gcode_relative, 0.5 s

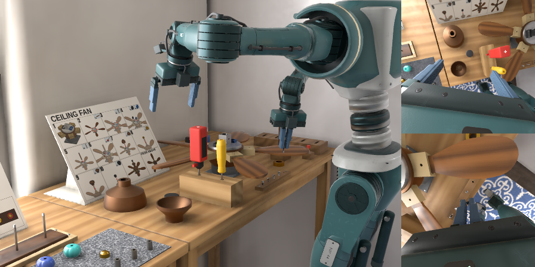R 311 -145 906, 16 -8 -98, -71 -71 -6, 8. L 446 297 1102, 31 -15 -94, -42 -91 0, 110. Base. Camera -422 1430 1358, 55 -80 -23, -83 -56 -1

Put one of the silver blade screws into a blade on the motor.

T1 G91 G1 X47.8 Y-30.2 Z62.4 A0.4 B2.0 C28.8 S0.0
T2 G91 G1 X0.0 Y0.0 Z0.0 A0.0 B0.0 C0.0 S110.0
